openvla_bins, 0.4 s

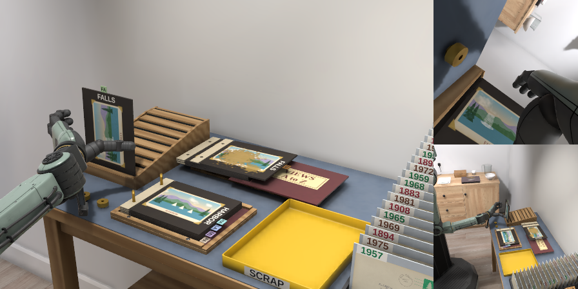R -254 -21 1403, 57 -30 77, -82 -22 52, 115, tips 20 -37 132, 27 149 132, 5 149 133, -16 150 128. Base. Camera 666, -2 -91 -41

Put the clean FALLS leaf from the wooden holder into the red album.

132 125 138 128 126 127 255 128 130 130 128 126 129 128 127 129 128 126 130 128 128 128
